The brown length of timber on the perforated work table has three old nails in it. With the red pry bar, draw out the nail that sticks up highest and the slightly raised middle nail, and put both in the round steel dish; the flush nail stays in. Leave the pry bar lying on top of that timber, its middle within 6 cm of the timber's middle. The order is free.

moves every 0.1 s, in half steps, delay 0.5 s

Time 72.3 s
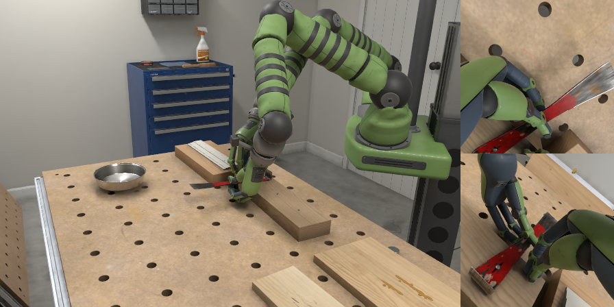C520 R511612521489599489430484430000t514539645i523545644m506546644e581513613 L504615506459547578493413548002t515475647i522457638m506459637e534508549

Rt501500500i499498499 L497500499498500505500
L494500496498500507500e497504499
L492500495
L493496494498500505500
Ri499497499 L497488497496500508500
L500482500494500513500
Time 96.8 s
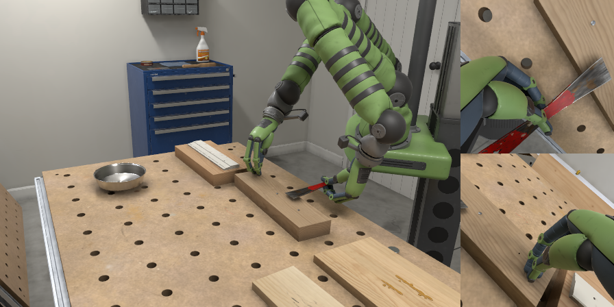C520 R523612524490599489432485429000t514539645i524545644m506546644e595503605 L568611499462545581489411545001t518472647i523455639m507458637e549496519

Rt502505500i498495498
Rt502506500m500496498
R501546504t502509500i498493497m500495498 L498498501
R501548504t502508500 L487500500498500501500
R501552504 L474504499499500503500e491506510
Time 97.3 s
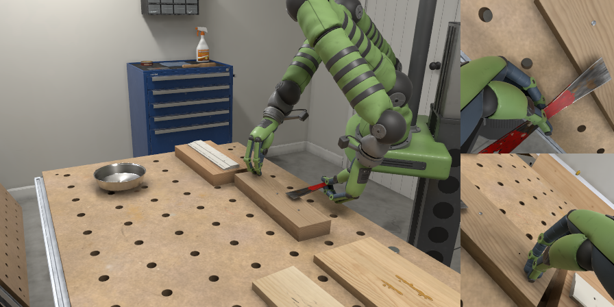C520 R523612524489599489432485428000t514539645i524545644m506546644e595503605 L568611499462545581489411545001t518472647i523455639m507458637e549496519

Rt502507500i499495498m500496498 L471510502
R502554506 L478514504500500500500
L488510507503498497500
Rt502505500i499496498m500497498 L492506507502498495500
Rt502504500i499497498 L493500509
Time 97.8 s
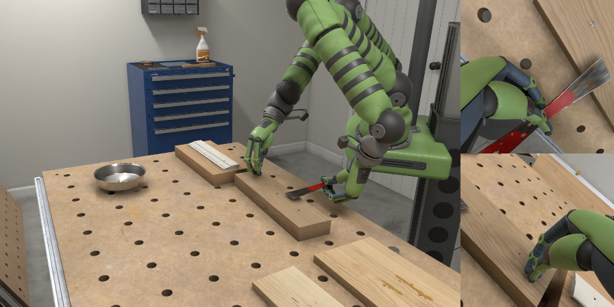C520 R523612524489599489432485428000t513538645i523545644m506546644e595503605 L567611498462545580489411545001t518472647i523455639m507458637e549496519

L493500511500500496500
Rt502505500i498496498 L494498513
R501554504t502506500i498495498m500496498 L495498510
L496498508
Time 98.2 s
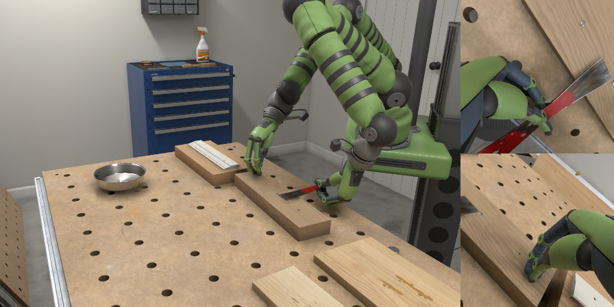C520 R523612524489599489432485428000t514539645i524544644m506546644e595503605 L563613499461545581489411544001t518472647i523455639m507458637e546498520

Rt502507500i498494498 L496498506
Rt502506500 L495492504504502494500
L494484500508502486500
Rt502508500i499494497 L493476498509502479500
